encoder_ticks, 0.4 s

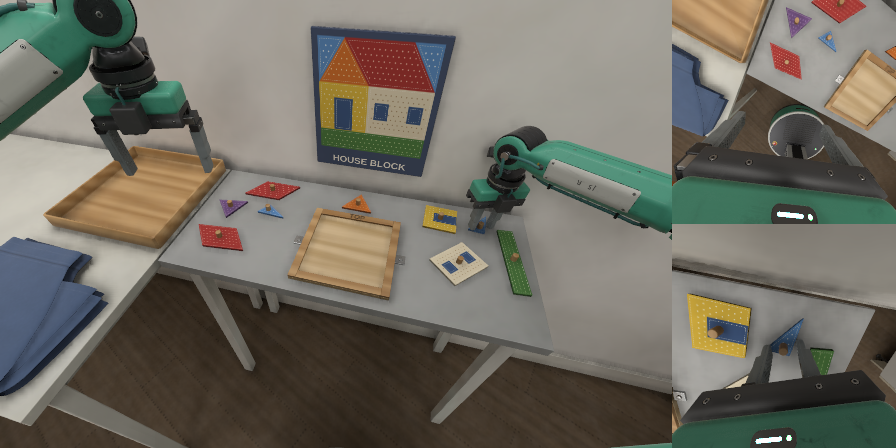R joints 77 56 -84 88 -97 84 -151, 633 -391 21, 0 1 -100, 4 -100 -1, 36. L joints 88 44 -63 103 95 -115 60, 560 234 270, 0 0 -100, 0 -100 0, 110. Torso joints 523. Base. Camera 136 -6 555, 70 -4 -72, -6 -100 0
2920,2682,1094,3045,945,3005,333,36,3049,2545,1331,3221,3124,738,2731,110,523,0,0,2048

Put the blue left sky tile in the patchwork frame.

2920,2681,1094,3042,945,3006,333,0,3049,2546,1331,3221,3124,738,2731,110,523,0,0,2048
